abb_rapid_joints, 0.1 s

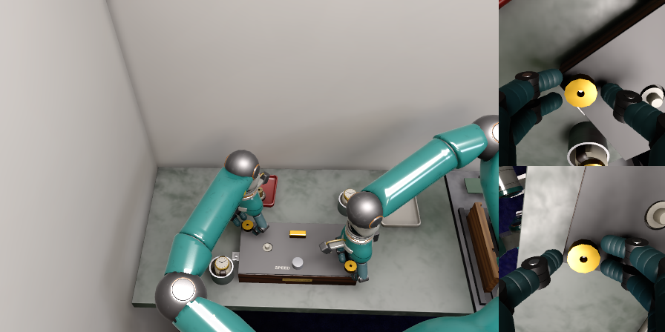R joints 148 52 -90 120 116 -77 106, 374 -18 871, -1 1 -100, 98 -18 -1, 32, tips 0 -25 145, 12 24 146, -12 24 146. L joints 133 60 -85 84 -74 91 -104, 585 144 872, 0 -1 -100, -93 -38 0, 33, tips 0 25 145, 12 -24 147, -12 -25 147. Torso joints 294. Base. Camera -27 391 1963, 56 -24 -79, -45 -89 -4
T_ROB_R: MoveAbsJ [148.4,52.0,-89.7,120.2,115.7,-77.5,105.8], vmax, fine, tool0;
T_ROB_R: g_MoveTo 31.9;
T_ROB_R: Set_thumb [0.0,-25.1,145.1];
T_ROB_R: Set_index [11.5,24.1,146.2];
T_ROB_R: Set_middle [-11.5,23.7,146.0];
T_ROB_L: MoveAbsJ [133.5,59.6,-85.5,84.0,-73.5,91.2,-104.4], vmax, fine, tool0;
T_ROB_L: g_MoveTo 32.7;
T_ROB_L: Set_thumb [0.0,25.2,145.5];
T_ROB_L: Set_index [11.5,-24.4,146.8];
T_ROB_L: Set_middle [-11.5,-24.7,146.7];
Set_torso [293.9];
Set_base [0.0,0.0,0.0];

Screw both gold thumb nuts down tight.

T_ROB_R: MoveAbsJ [144.8,51.8,-85.4,119.9,114.0,-81.0,76.6], vmax, fine, tool0;
T_ROB_R: g_MoveTo 32.5;
T_ROB_R: Set_thumb [0.0,-24.6,145.1];
T_ROB_R: Set_index [11.5,24.3,146.1];
T_ROB_R: Set_middle [-11.5,23.5,145.9];
T_ROB_L: MoveAbsJ [134.8,59.3,-87.4,83.4,-72.4,90.7,-74.5], vmax, fine, tool0;
T_ROB_L: Set_thumb [0.0,25.0,145.8];
T_ROB_L: Set_index [11.5,-24.8,146.7];
T_ROB_L: Set_middle [-11.5,-25.3,146.8];
Set_torso [292.6];
Set_base [-0.1,0.1,0.0];
